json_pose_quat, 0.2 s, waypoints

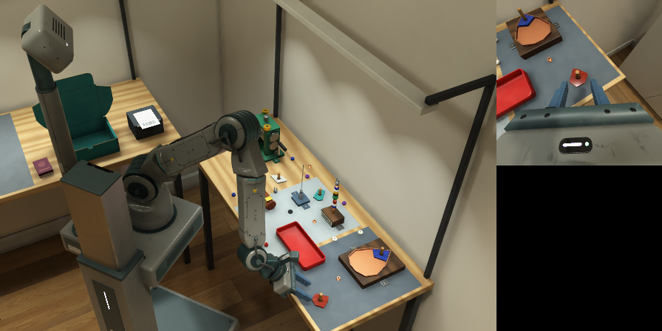R 54 -544 60, 31 -65 -69, -90 -44 1, 44. Base. Camera -909 -839 1417, 67 34 -66, 45 -89 0
{"arm": {"position": [0.054, -0.544, 0.060], "rotation": [0.211, 0.781, -0.486, 0.331], "gripper": 0.044}, "base": [0.000, 0.000, 0.000]}

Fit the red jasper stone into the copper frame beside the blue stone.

{"arm": {"position": [0.065, -0.562, 0.044]}}
